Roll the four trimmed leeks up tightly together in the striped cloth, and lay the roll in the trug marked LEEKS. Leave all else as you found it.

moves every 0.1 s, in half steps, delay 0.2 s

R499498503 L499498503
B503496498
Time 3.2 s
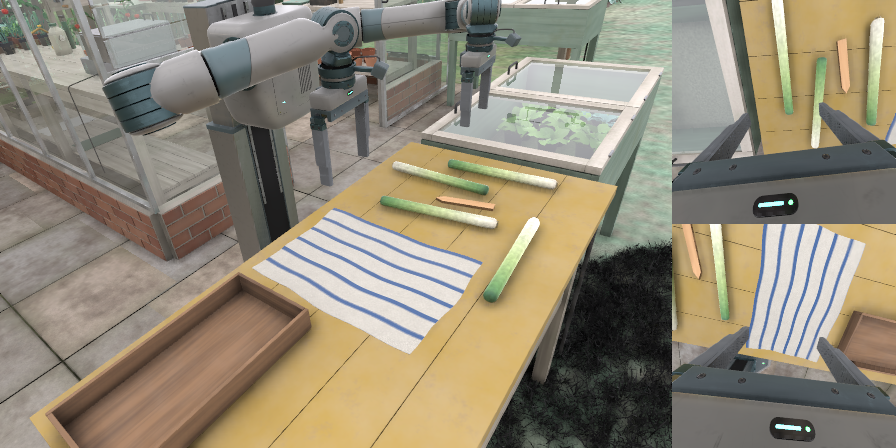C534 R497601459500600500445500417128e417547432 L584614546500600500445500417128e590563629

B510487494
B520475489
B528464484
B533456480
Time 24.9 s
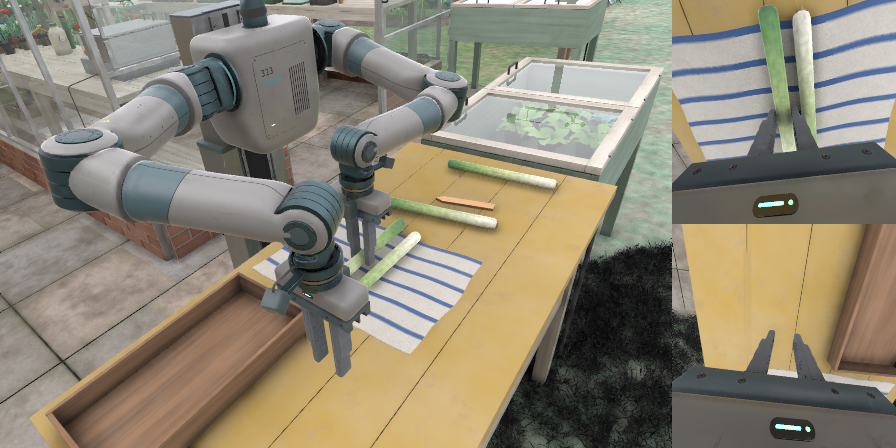C534 R488634363500600501423500564034e408558393 L502651444500600500577500436027e554586510

hold
hold
hold
R502498510500502500503 L499492503
R519498546500514500500 L501452502
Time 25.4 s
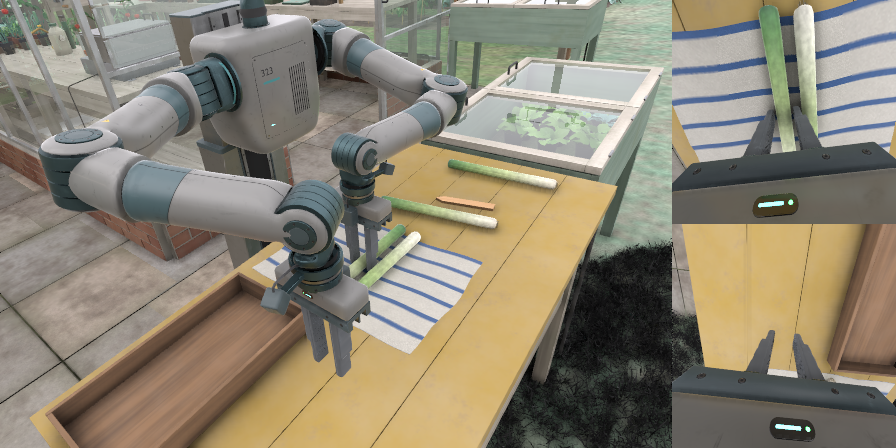C534 R488634363500600501423500564034e408558393 L502653444500600501577500436034e554587510

R540496587500526500503 L505410506498502501500
R556496622500538500500 L522384523498510501500
R564494638500542500500e545488501 L545388545500520500500
R566496643500544500500e556486503 L571420568500532500500
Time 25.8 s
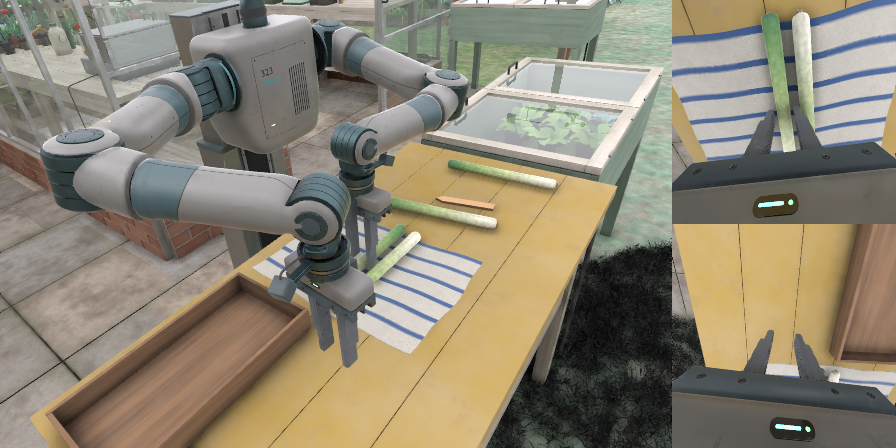C534 R492634373500600500431500572038e410558393 L503643444500600500576500435034e556581511

R566496643500544500500 L593454587500540500500
R566496643500544500500 L604482597500546500500
R564496644500546500503 L609492604502548499503
R563496643500546500500 L610498606502550499500
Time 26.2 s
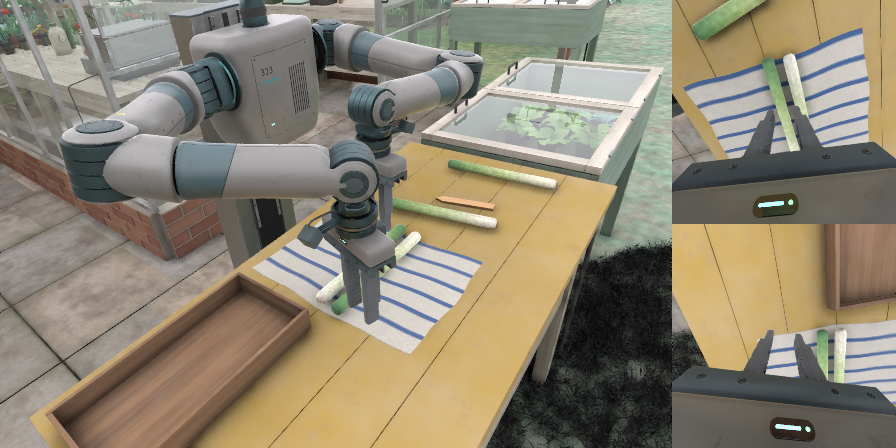C534 R503634395500600500450500587038e419555394 L516633455500600499562500422034e568575522

R563498643502546499500e593490516 L610498606502550499500
R563498643502544499500e600486522 L610498606502550499500
R564496644502544499503 L610498606503548501503
R564496644500544500500 L610498606503548501500
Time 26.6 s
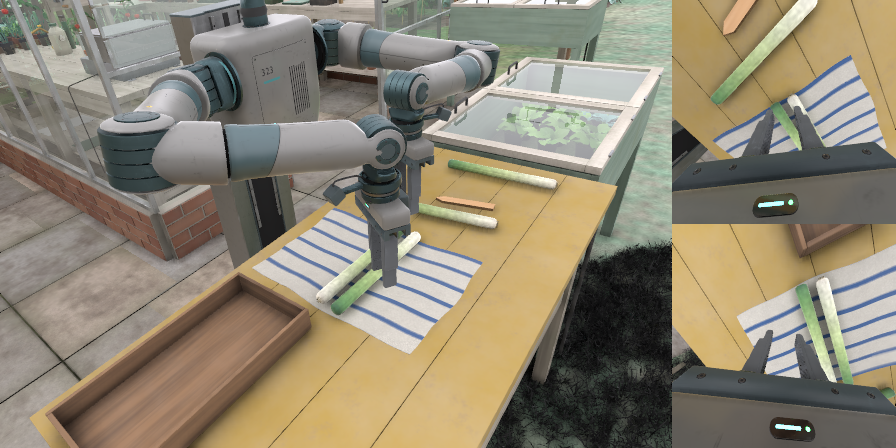C534 R514634416500600500473500596041e432553396 L533633471500600499539499408037e582575540

R563496643500546500500 L612498605501548502500
R563498643500546500500 L611498603500550500500
R563498643502546499500e620490555 L611498603500550500504
R564498644502544499500 L609498604500550500500
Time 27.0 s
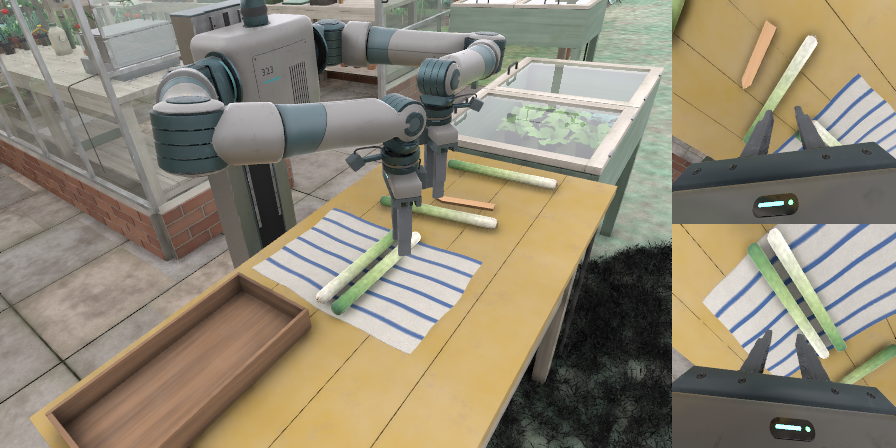C534 R524633438500600499497501600044e450551401 L551633487499600500514500401040e591575562

R565496642502544499503 L609498604502550499500
R565496642500544500500 L609498604502548499500
R565498642500546500500 L609498604501550497503
R563500643500546500500 L611498603499550498500
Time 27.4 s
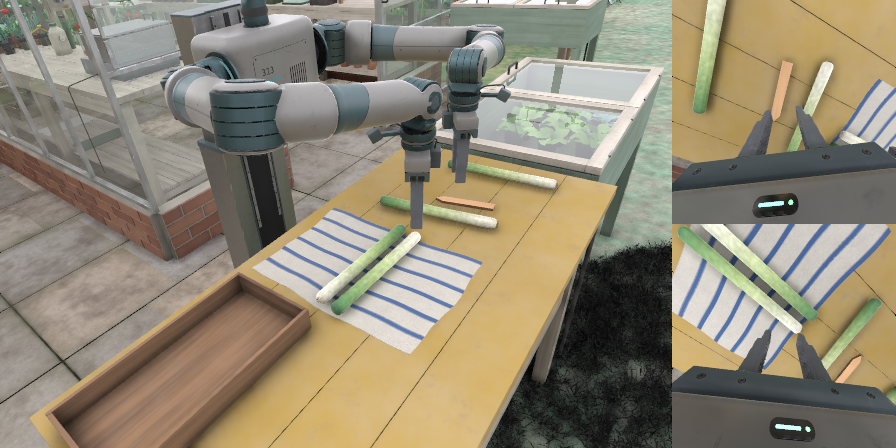C534 R535633460500600500521500598047e469549411 L569633503499600500487500401044e595574583

R561506637500544500500 L611498603500550500500
R551532620501538497500e591516583 L610500601500548500500
R540558592501528497500 L605506599502548499500
R524556557501518497500 L589532584501542497500
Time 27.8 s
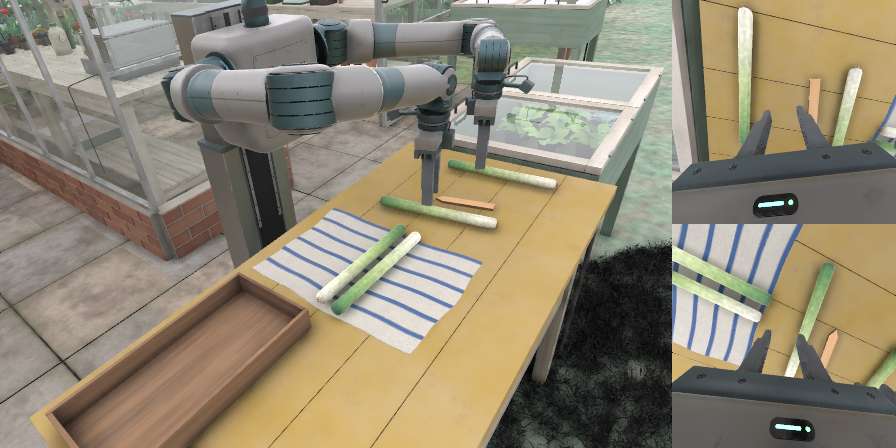C534 R546635482499600500543501590047e486550424 L587633519499600500461499408047e595574603

R509536529 L570558567501532497500
L543556542501520497500
hold
L506512508
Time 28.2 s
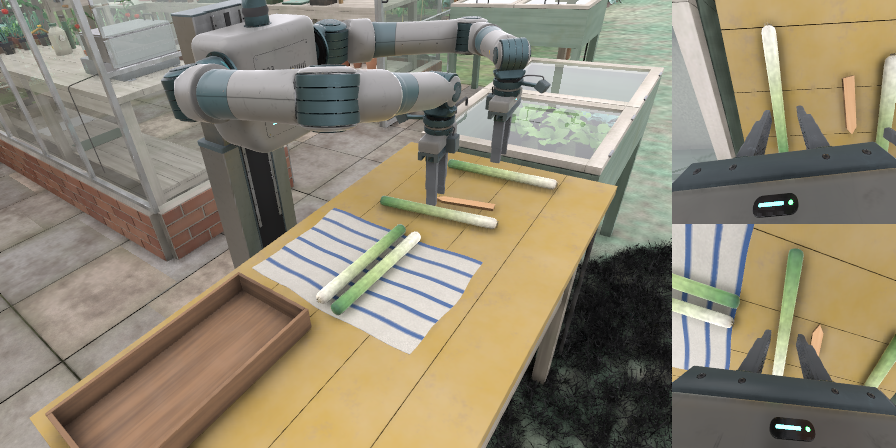C534 R549642489500600500550500586047e492553430 L600640530500600500444500417047e593576614

R497498499 L499502503500502500500
hold
hold
hold
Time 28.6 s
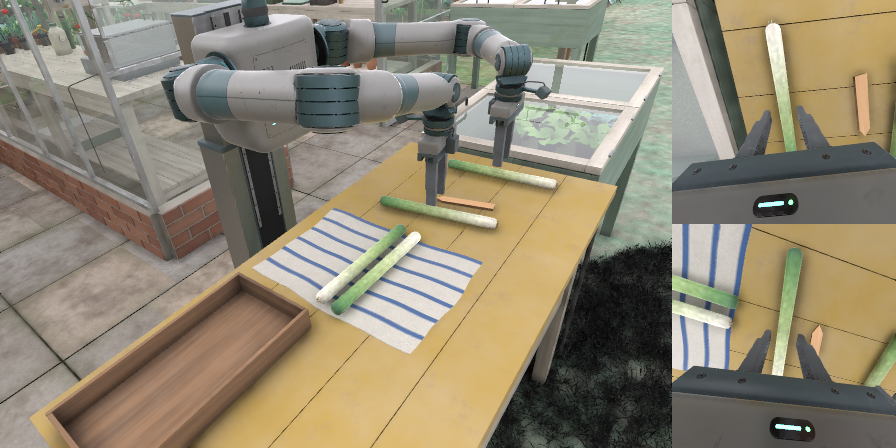C534 R549642489500600500550500586047e492553430 L601642531500600500442500419047e592577616

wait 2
R497498497 L497496497e502494495
R494498496 L496496495
hold
L494496496
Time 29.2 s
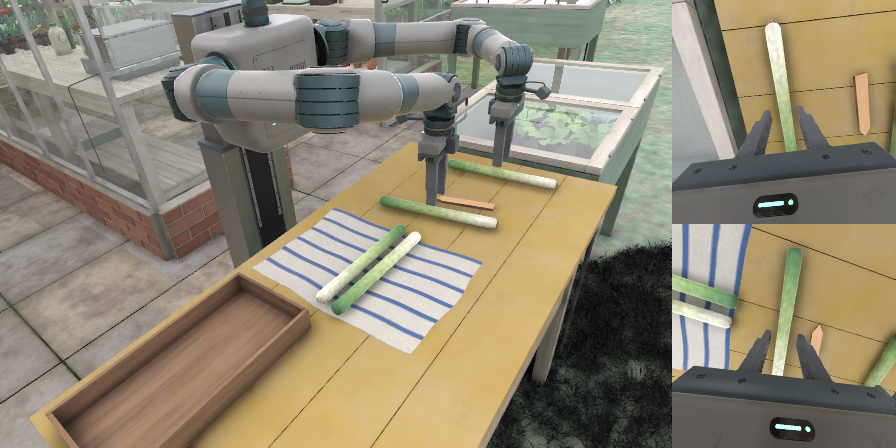C534 R549642489500600500550500586047e492554429 L601642531500600500442500419047e593576615

hold
L496498500
hold
hold
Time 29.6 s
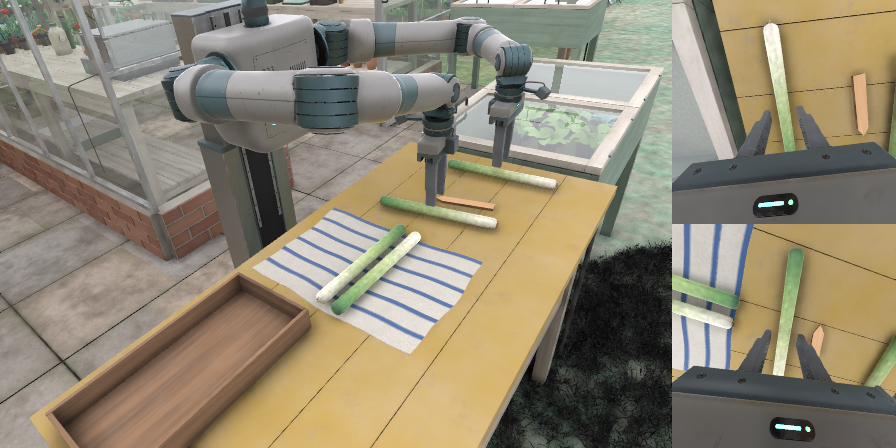C534 R549642489500600500550500586047e491553429 L601642531500600500442500419047e593576615

R499530503
R499556503500498500500
R499570503
R499560503
R499538503
hold
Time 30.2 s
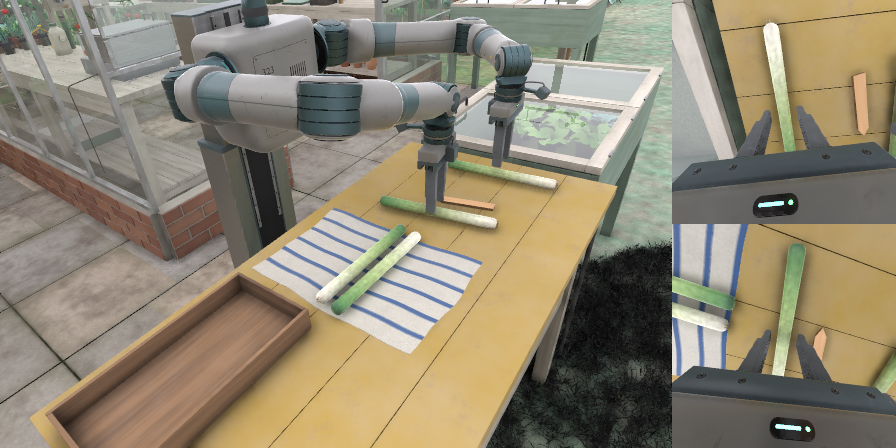C534 R549650489499600500550500587047e493559430 L601642531500600500442500419047e593576615

hold
hold
hold
R497498499500500500497
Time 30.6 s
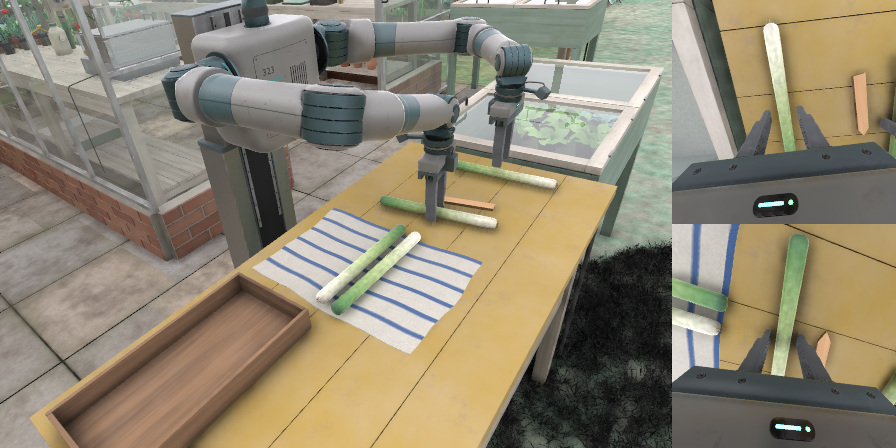C534 R549653489500600500550500587047e493561430 L601642531500600500442500419047e593576615

hold
R497498499500500500497
hold
R497498499499500498497
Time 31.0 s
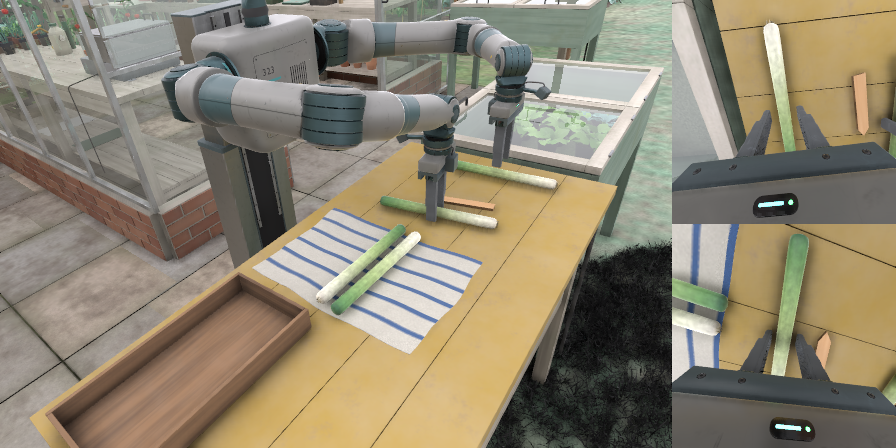C534 R549653489500600500549500587042e493561430 L601642531500600500442500419047e593576615

hold
R496498500500500500497
hold
R498498501500500500497
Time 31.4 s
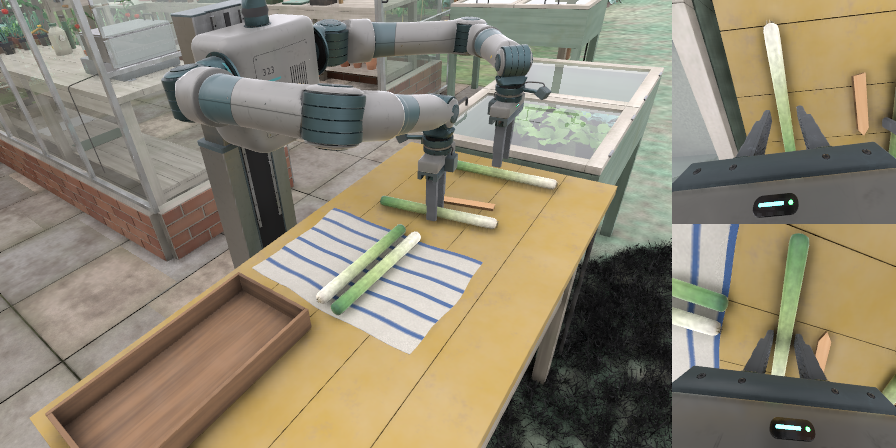C534 R549653489500600500550500587036e493561430 L601642531500600500442500419047e593576615

hold
R498498501500500500497
hold
R497498499500500500497
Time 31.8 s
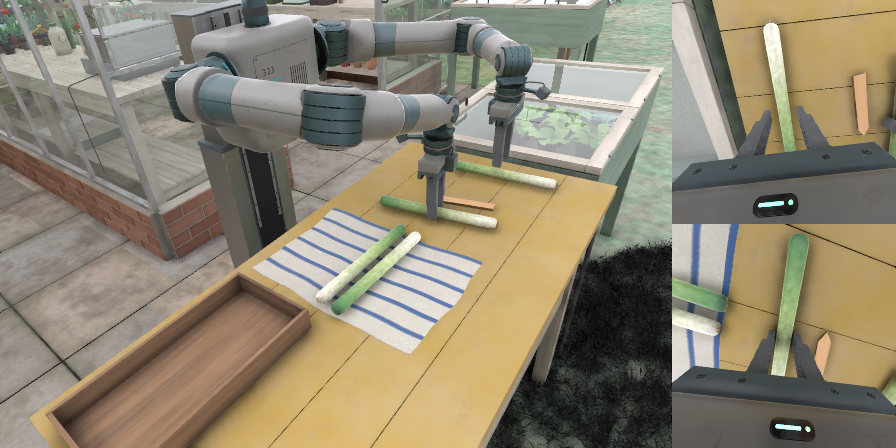C534 R549653489500600500550500587030e493561430 L601642531500600500442500419047e593576615

hold
R497498499500500500497
hold
R497474499
R497430499
R491394491501492497500
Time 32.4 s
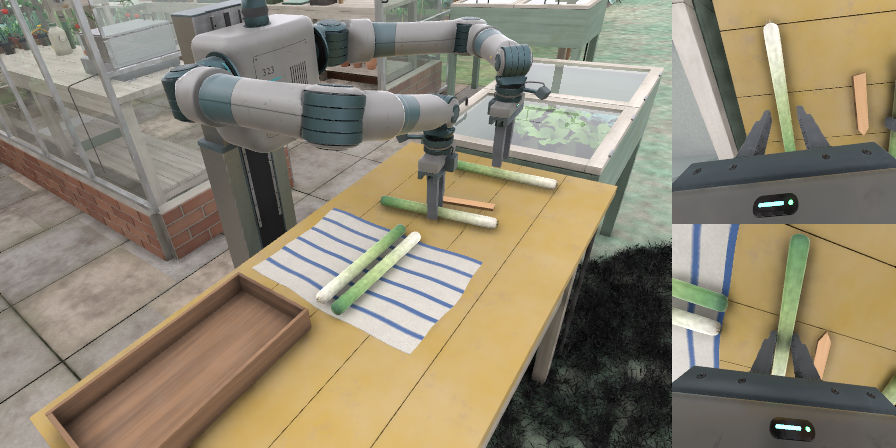C534 R549653489500600500549500587027e493561430 L601642531500600500442500419047e593576615

R479382474499480498500
R464404455500466500500
R455436441500456500500
R451468432501452502500
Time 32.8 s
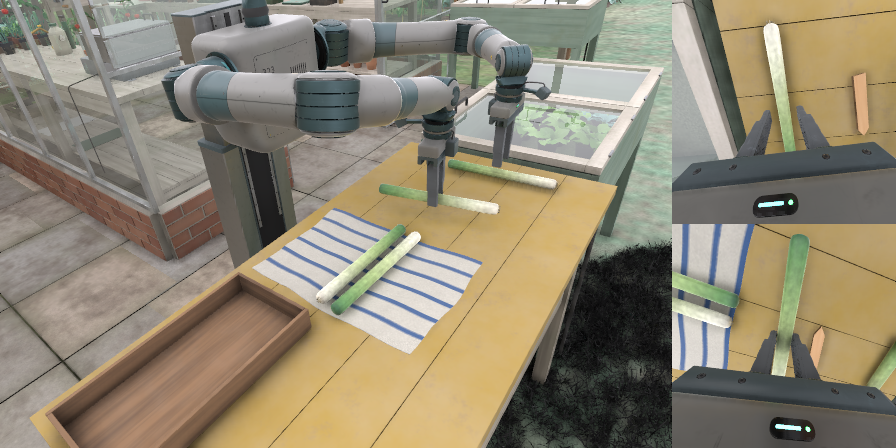C534 R548639487500600500545500589027e489551427 L601642531500600500442500419047e593576615

R448486431500448500500e440494446
R448492429500448500500
R448496429500448500500
R448496429500448500500
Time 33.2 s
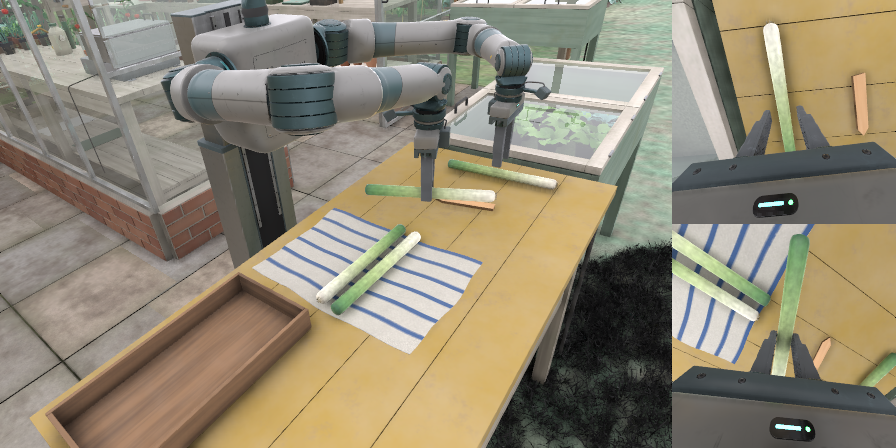C534 R540634477500600500520500598027e479549418 L601642530500600500442500419047e593576615

R448498429500448500500
R448498429500448500500
R448498429500448500500
R448498429500448500500
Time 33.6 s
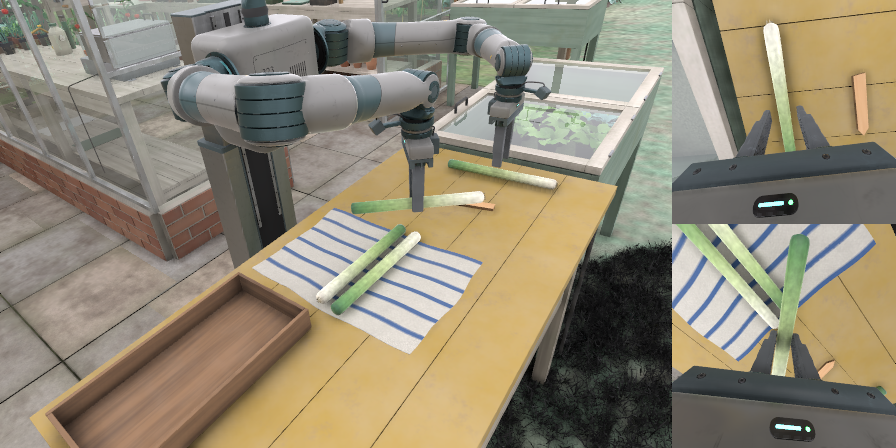C534 R532633466501600500491500600027e468550410 L601642531500600500442500419047e593576615

R448498429498448501500
R448498429498448501500e429500465
R448498429500448500500
R448496431500446500500
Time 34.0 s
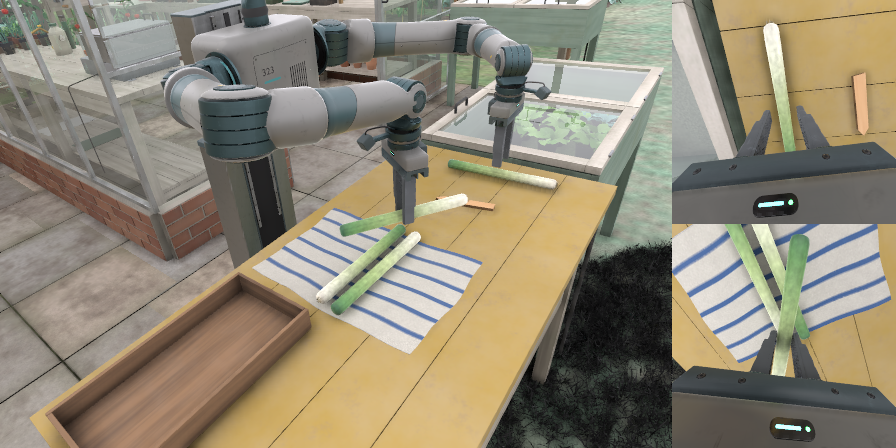C534 R524633455500600500463500593027e456551403 L601642531500600500442500419047e593576615

R448498429501446502500
R449506433500448500500
R451522437500452500500
R461528450500462500500
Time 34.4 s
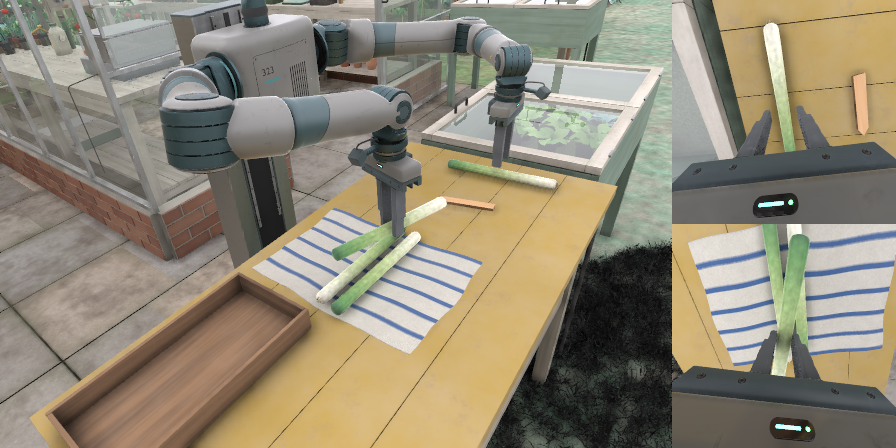C534 R517633444500600500438500578027e444552399 L601642531500600500442500419047e593576615

R474522468
hold
hold
R498498501498500501500
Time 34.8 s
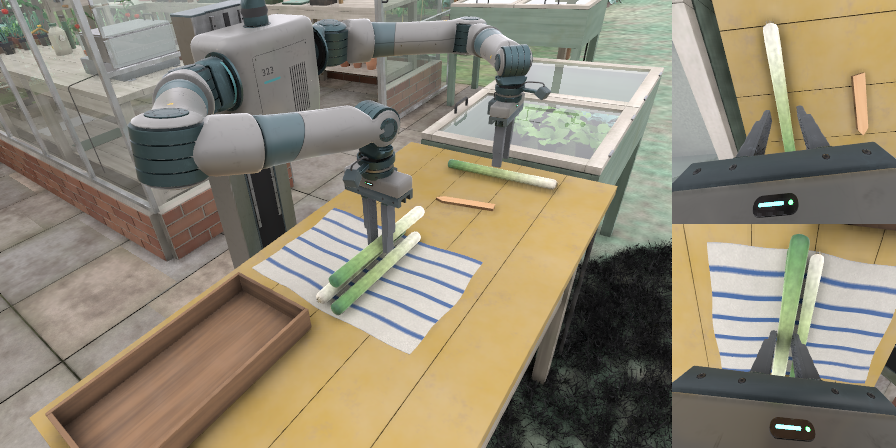C534 R511637436500600501424500565027e437555396 L601642530500600500442500419047e593576615

hold
hold
R498520501 L499528503
R498542501 L498554505499500498500
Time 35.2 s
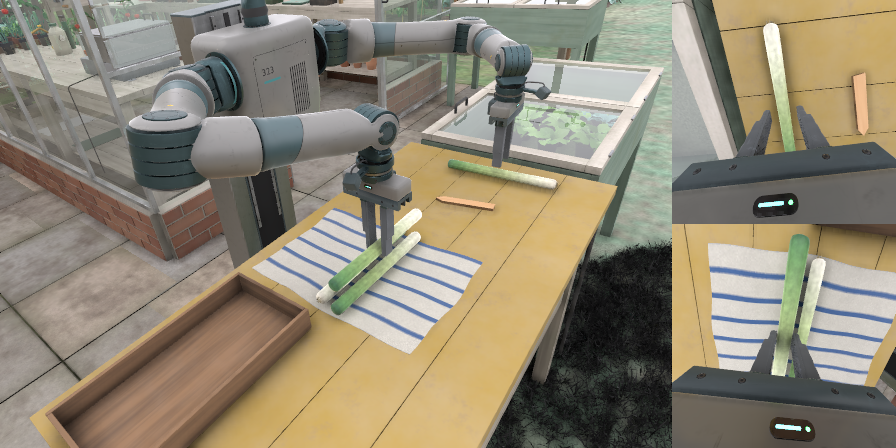C534 R511638436500600500423500564027e437555396 L601642531500600500442500419047e593576615

R498552501500498500500 L498568505
R498544501 L497558503
R498528501e510512502 L497538503
R496512502499500498500 L496518502
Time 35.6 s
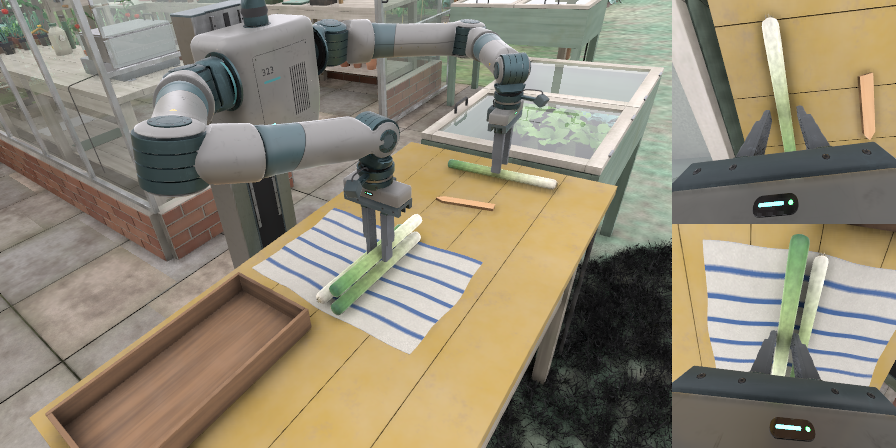C534 R511644436500600500423500564027e438559396 L601650531500600500442500419047e592580616

hold
hold
R498498501
R498500501500500500507 L498498501500500500497
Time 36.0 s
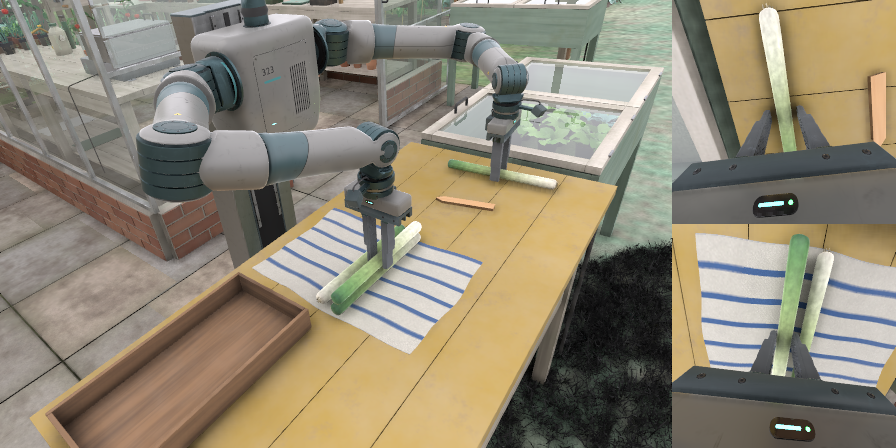C534 R511646436500600500423500564027e438559396 L601653531500600500442500419047e592581616

hold
R498498501 L498498501500500500497
hold
L497498499500500500497
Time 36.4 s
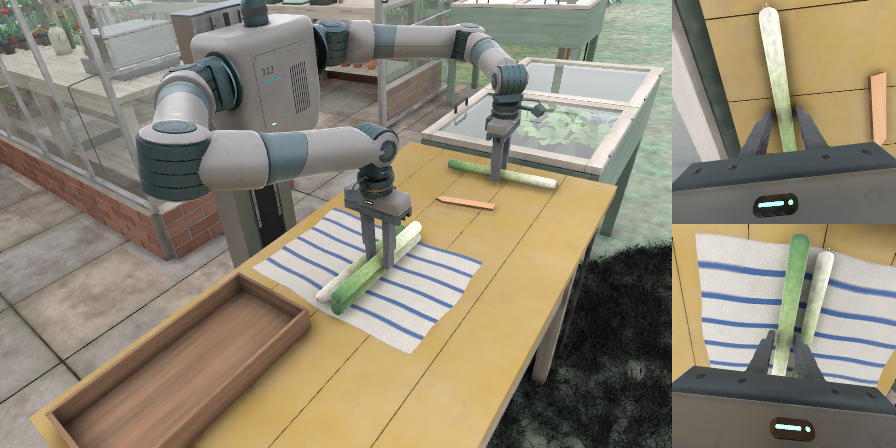C534 R511646436500600500423500564034e438559396 L601653531500600500442500419042e592581616

hold
L497496499500500500497
hold
L498496501500500500497
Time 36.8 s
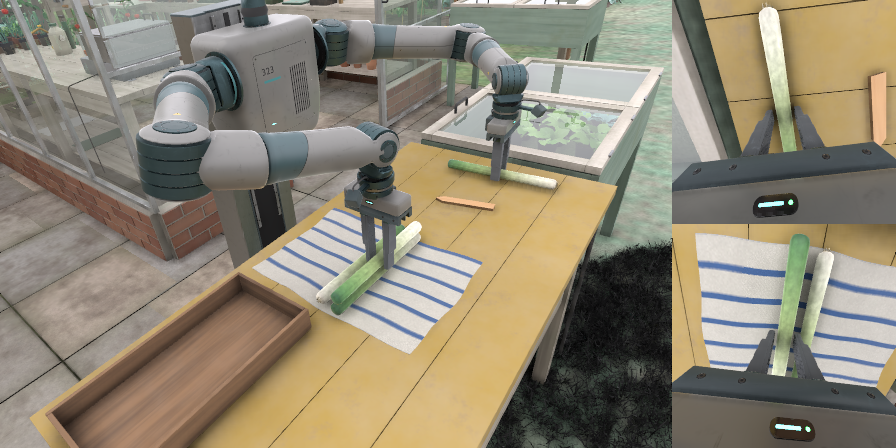C534 R511646436500600500423500564034e438559396 L601653531500600500442500419036e592581616

hold
L498498501500500500497
hold
L498498501500500500497
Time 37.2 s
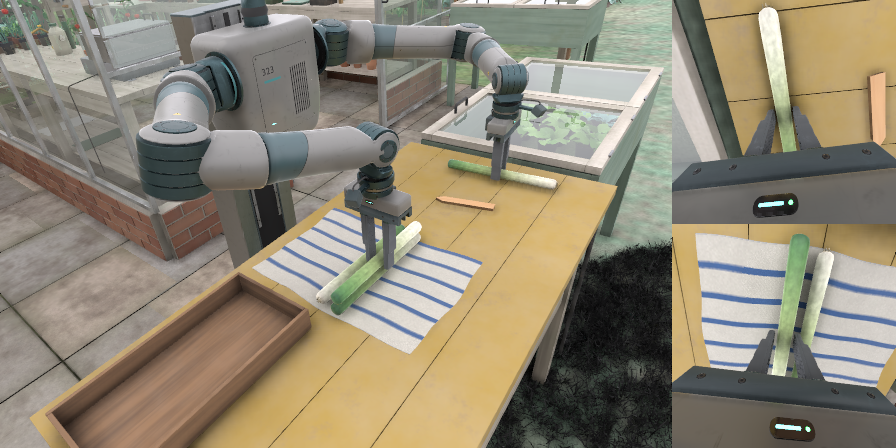C534 R511646436500600500423500564034e438559396 L601653531500600500442500419030e592581616

hold
L498498501500500500497
hold
R497492499 L498490501
R497458495 L498454501
R492424484 L497410497500498500500
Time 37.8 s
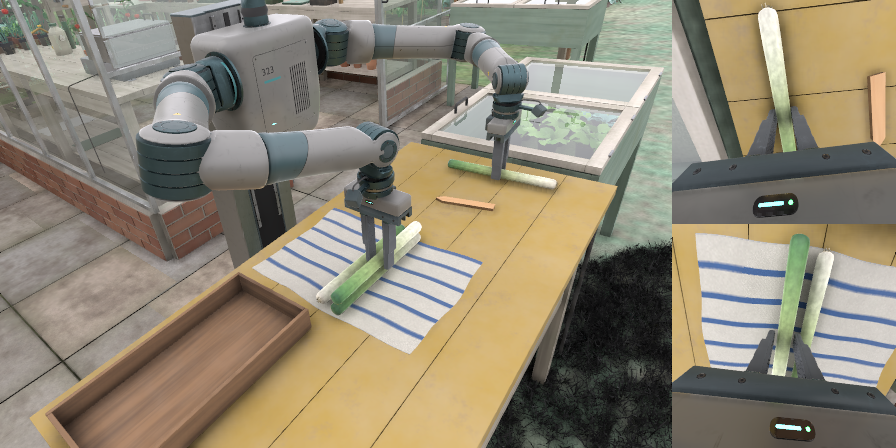C534 R511646436500600500423500564034e438559396 L601653531500600500442500419027e592581616

R485416452 L478384481499490498500
R472434420 L454386462502482499500
R465462391 L427418437502470499500
R460484375e424498489 L409452417502462499500e515482409
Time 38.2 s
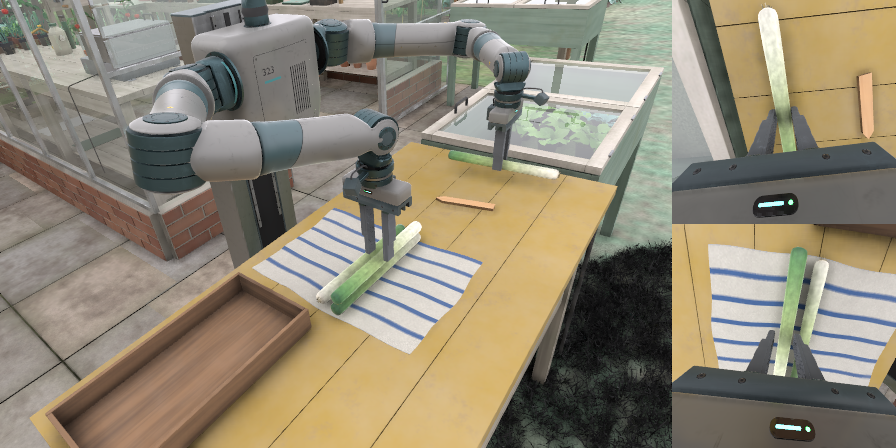C534 R510636432500600499423501564034e432554395 L599641530500600499444500417027e593575614

R459496369 L397478406500456500500
R457498368 L392490404500454500500
R458498370 L389496403500452500500
R457500368 L389498402500452500500
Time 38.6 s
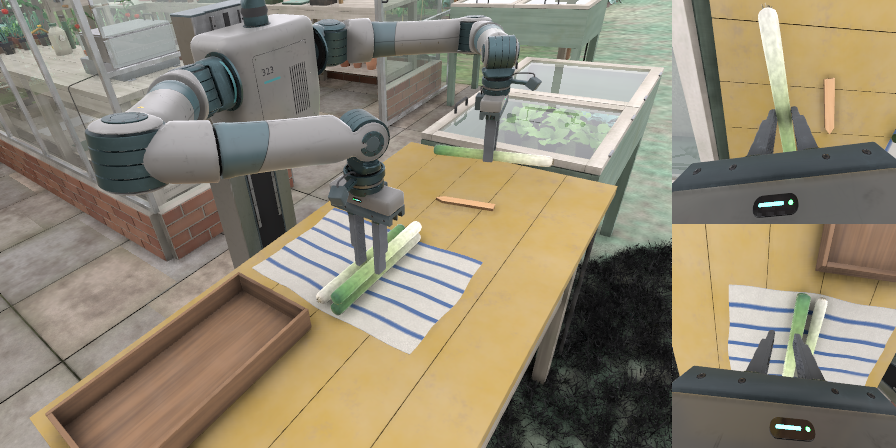C534 R504634413500600500423500564034e420555394 L586633518501600500462501408027e595573599

R458500370 L389498402500452500500
R459500369e464504499 L389498402498452501500
R459498369 L389498403498452501500
R459498369 L389498403498452501500
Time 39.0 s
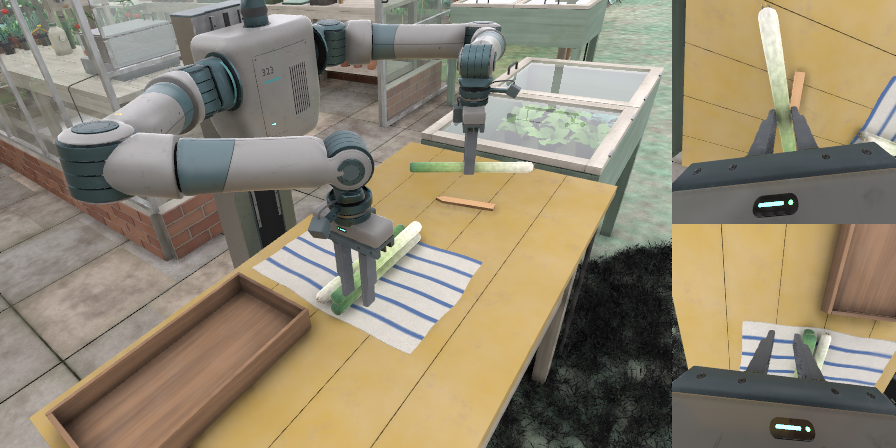C534 R497634393500600500423500564034e411557393 L568633502501600501487501401027e594575579

R458498370 L389496403500452500500
R461500377 L389496403500452500500
R470498410 L389496402498452501500e451498364
L389498403498452501500
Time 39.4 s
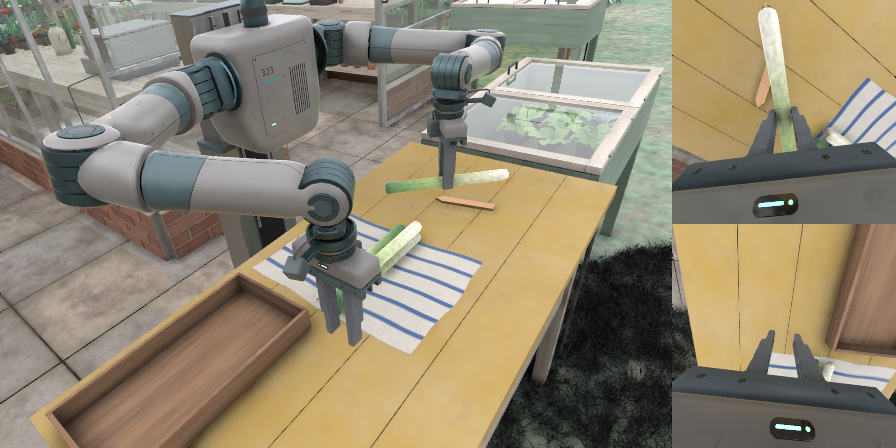C534 R491634372500600501423500564034e408558393 L551633487501600501514501401027e589575558

R492496484 L389498403498452501500
L390498405498452501500
L389498403497452499500
L389496403497452499500
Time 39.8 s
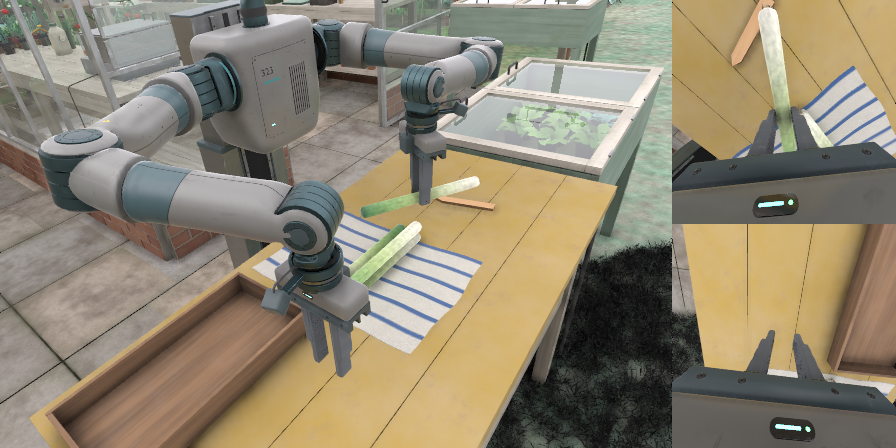C534 R488634363500600500423500564034e408558393 L533633471500600501539501408027e580575538

L389496403497452499500
L390500405498454501500
L397514411498456501500
L409526423498462501500
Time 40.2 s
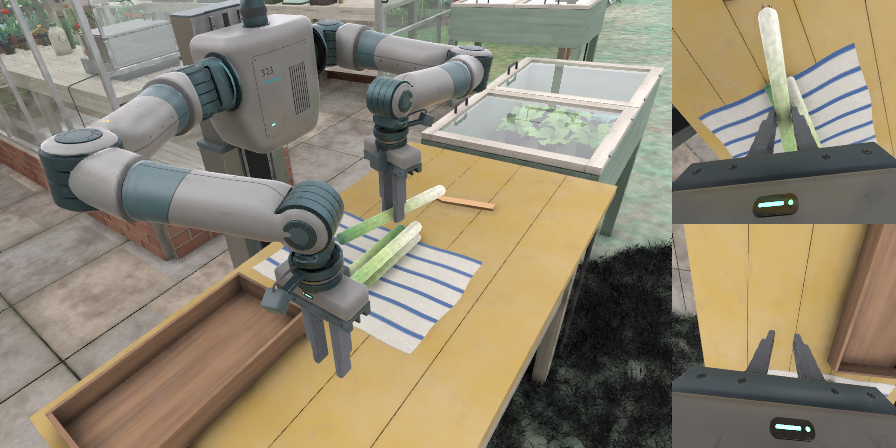C534 R488634363500600500423500564034e408558393 L516633456500600501562501421027e566575519

L438524447499472498500
L465514472
L487504491
hold
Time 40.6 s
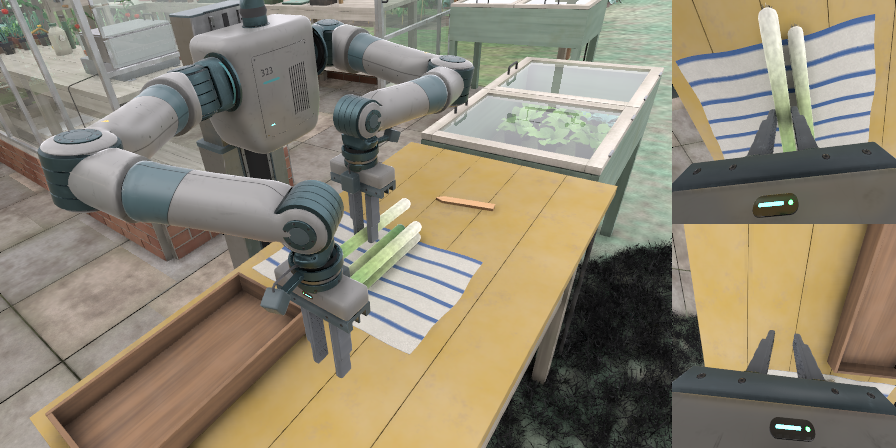C534 R488634363500600500423500564034e408558393 L503637444500600501576501435027e555576509

L501498502498500501500
hold
hold
hold
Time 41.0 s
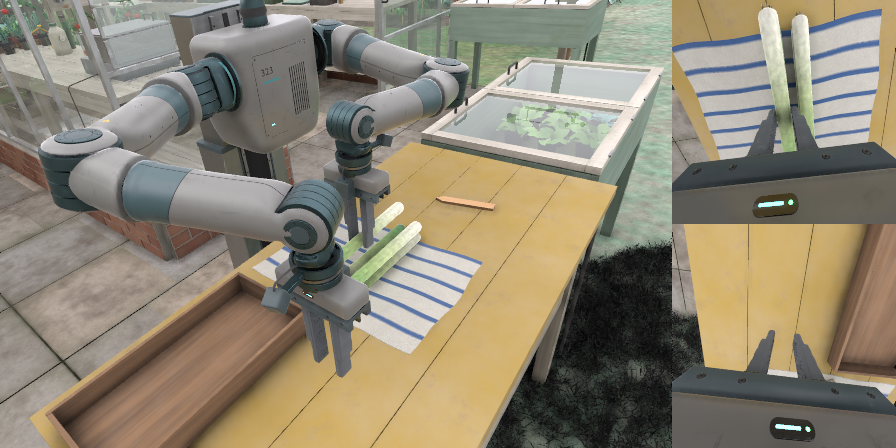C534 R488634363500600500423500564034e408558393 L502637443500600501577500436027e555577509

L500498504
R502496504 L503498507
hold
hold
R500498504
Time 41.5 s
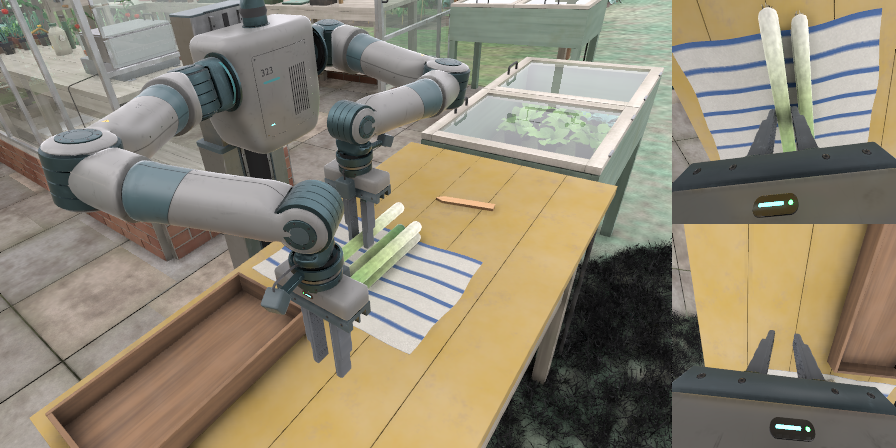C534 R488634363500600500423500564034e408558393 L502638444500600501577500436027e555577509

R500498504
hold
hold
L496520502
L496542502498502501500
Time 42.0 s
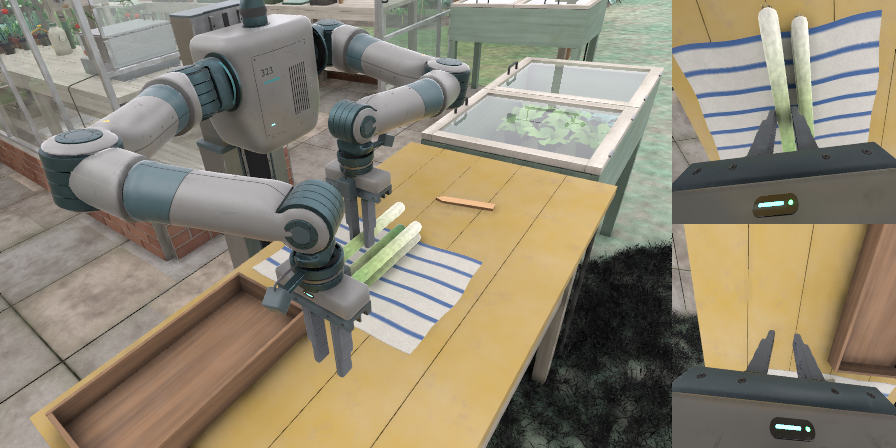C534 R488634363500600500423500564034e408558393 L502638444500600501577500436027e555577509

L496552502
L499544503
L499526503
L499514503500500500507
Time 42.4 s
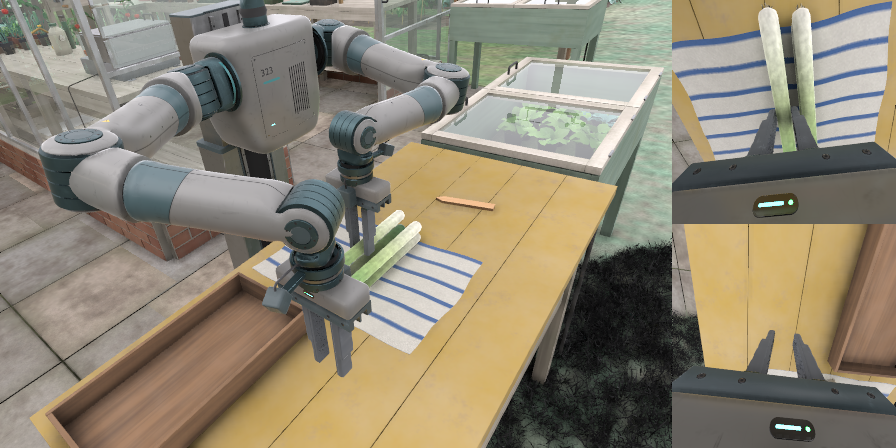C534 R488634363500600500423500564034e408558393 L502644444500600500576500436027e555581510

hold
L499496503
L499478503
L499456503
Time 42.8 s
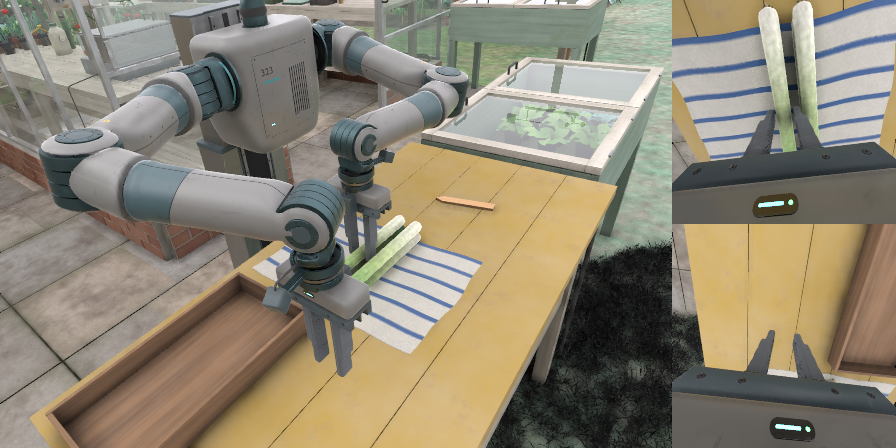C534 R488634363500600500423500564034e408558393 L502646444500600500576500436034e555582510

L499440503
L503438501
L517454490
L532476479500500500540
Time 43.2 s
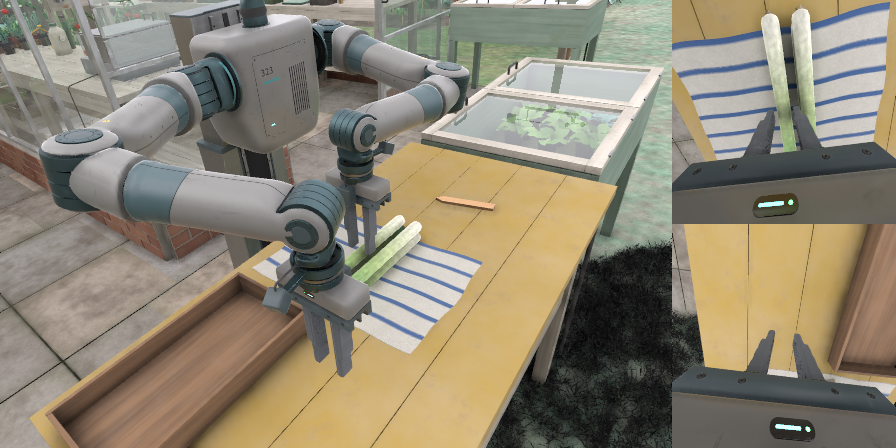C534 R488634363500600500423500564034e408558393 L502639443500600500576500435034e555578509

L532492479500500500540
L520498486500500500540
L509498496499500498523
hold
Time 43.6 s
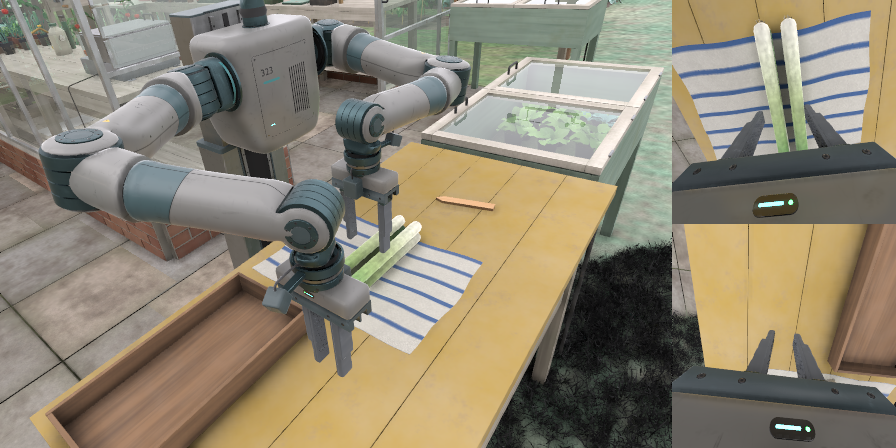C534 R488634363500600500423500564034e408558393 L506636440500600501576501435086e555575509

hold
L499504503
L499530503
L499560503
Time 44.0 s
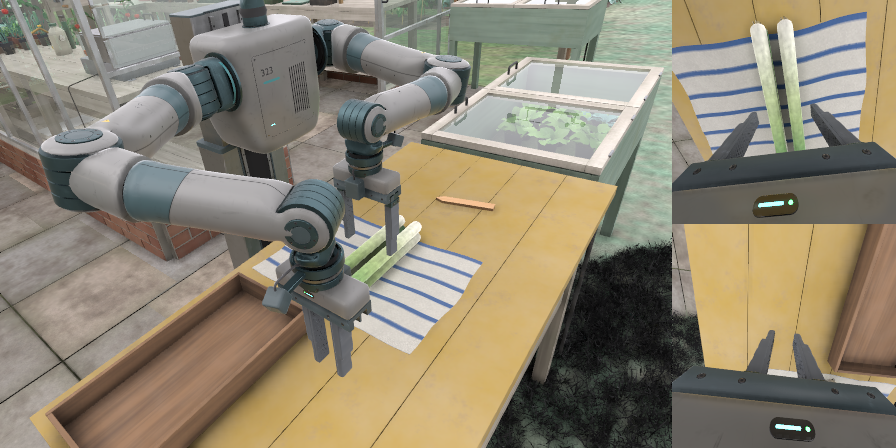C534 R488634363500600500423500564034e408558393 L506636440500600500576500436097e555575509

L499576503
L499576503
L499562503
L499546503
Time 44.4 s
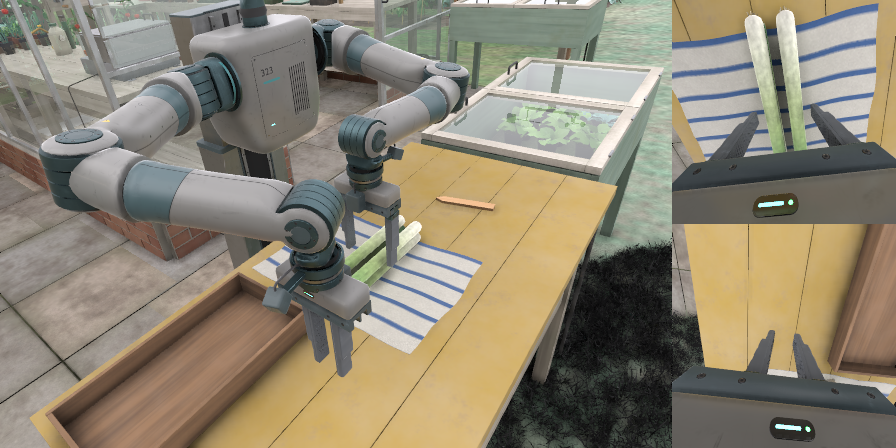C534 R488634363500600500423500564034e408558393 L506647440500600500576500436097e555581510

hold
L501512502
hold
hold
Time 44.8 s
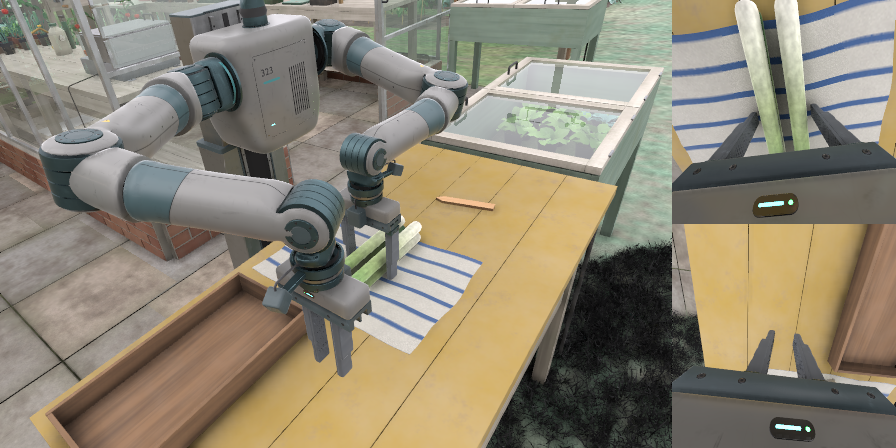C534 R488634363500600500423500564034e408558393 L506653440500600500576500436097e554584510

hold
L499498503498500501497
hold
L499498503500500500497
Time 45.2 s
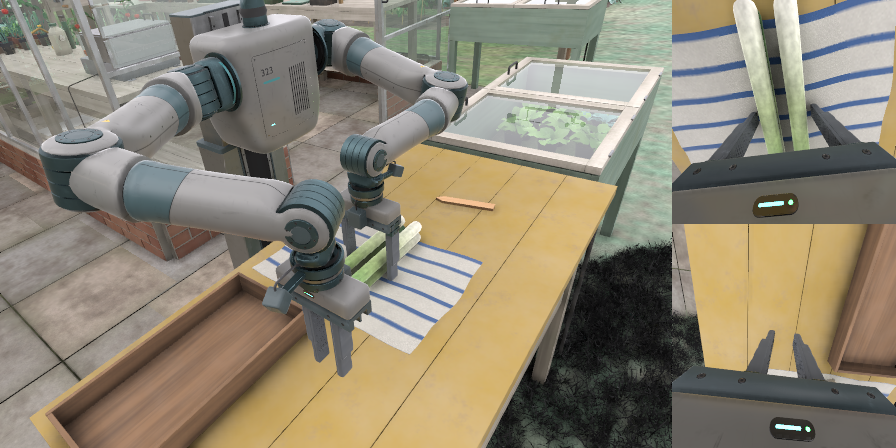C534 R488634363500600500423500564034e408558393 L506653440500600500576500436094e554585510

hold
L499498503500500500497
hold
L499498503500500500497
